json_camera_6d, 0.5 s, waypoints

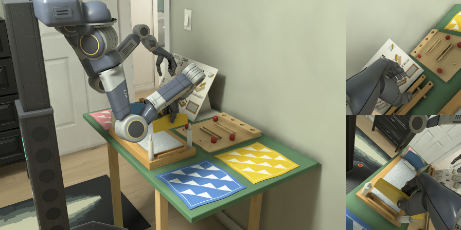R -10 16 1452, 0 92 39, -64 -30 70, 5, tips 15 36 124, 22 56 125, 5 55 125, -13 52 121, -27 53 110. L -33 -207 1771, 0 92 39, -95 12 -27, 40, tips 15 -19 124, 21 -75 125, 4 -74 125, -12 -75 122, -28 -77 109. Base. Camera 783, 0 -92 -40
{"right": {"position": [-0.010, 0.016, 1.452], "rotation": [-0.766, 0.251, -0.592, -0.643, -0.300, 0.705], "gripper": 0.005, "thumb": [0.015, 0.036, 0.124], "index": [0.022, 0.056, 0.125], "middle": [0.005, 0.055, 0.125], "ring": [-0.013, 0.052, 0.121], "little": [-0.027, 0.053, 0.110]}, "left": {"position": [-0.033, -0.207, 1.771], "rotation": [0.299, 0.375, -0.878, -0.954, 0.121, -0.273], "gripper": 0.040, "thumb": [0.015, -0.019, 0.124], "index": [0.021, -0.075, 0.125], "middle": [0.004, -0.074, 0.125], "ring": [-0.012, -0.075, 0.122], "little": [-0.028, -0.077, 0.109]}, "base": [0.000, 0.000, 0.000]}

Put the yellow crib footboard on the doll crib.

{"right": {"position": [-0.010, 0.027, 1.457], "rotation": [-0.758, 0.241, -0.606, -0.652, -0.298, 0.697], "gripper": 0.000, "thumb": [0.013, 0.053, 0.118], "index": [0.021, 0.047, 0.122], "middle": [0.005, 0.052, 0.124], "ring": [-0.012, 0.049, 0.120], "little": [-0.027, 0.053, 0.110]}, "left": {"position": [-0.033, -0.207, 1.771], "rotation": [0.299, 0.375, -0.878, -0.954, 0.121, -0.273], "gripper": 0.040, "thumb": [0.015, -0.019, 0.124], "index": [0.021, -0.074, 0.125], "middle": [0.004, -0.075, 0.125], "ring": [-0.012, -0.075, 0.122], "little": [-0.027, -0.077, 0.109]}, "base": [0.000, 0.000, 0.000]}
